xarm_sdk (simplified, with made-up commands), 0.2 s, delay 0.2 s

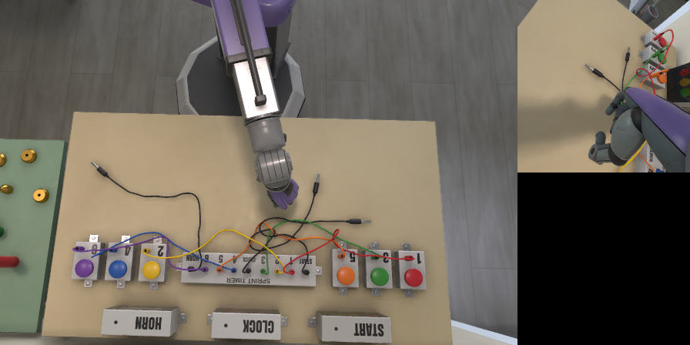R 511 341 84, 5 -47 -88, 5 88 -47, 17, tips 17 23 104, 17 73 105, 6 37 87, -9 32 78, -18 32 70. Base. Camera 711 386 1120, -21 -9 -97, -38 92 0
arm.set_servo_cartesian([511.0, 341.3, 83.5, -151.7, 3.8, 179.0])
arm.set_gripper_position(156)
arm.move_thumb(16.7, 22.9, 103.9)
arm.move_index(16.8, 73.5, 104.8)
arm.move_middle(6.4, 36.6, 86.6)
arm.move_ring(-8.6, 31.7, 78.4)
arm.move_little(-18.1, 32.1, 70.3)
base.move(0.0, 0.0, 0.0)

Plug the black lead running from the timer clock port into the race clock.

arm.set_servo_cartesian([467.5, 425.7, 55.1, -169.7, -16.3, 184.5])
arm.set_gripper_position(160)
arm.move_thumb(16.6, 22.7, 103.9)
arm.move_index(16.7, 73.4, 104.8)
arm.move_middle(6.4, 36.7, 86.5)
arm.move_ring(-9.1, 31.7, 78.1)
arm.move_little(-17.8, 32.4, 70.8)
base.move(0.2, -0.1, 0.0)
